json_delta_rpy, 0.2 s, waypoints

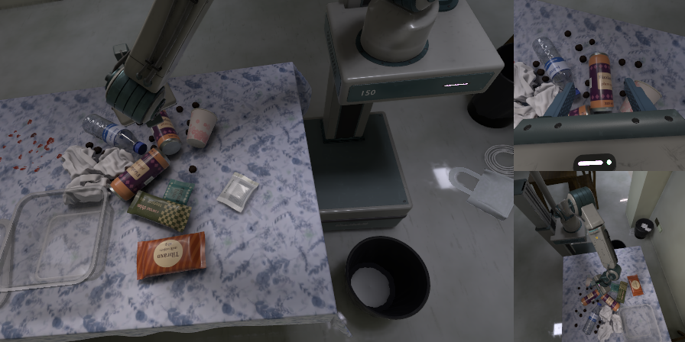R 215 -570 901, -57 -32 -75, -46 89 -3, 74. Camera 678 -284 1397, -49 -8 -87, 2 99 -11

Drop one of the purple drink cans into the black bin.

{"arm": {"position": {"x": -11.7, "y": -6.9, "z": -26.5}, "rotation": {"roll": 3.1, "pitch": -4.0, "yaw": -0.6}}}
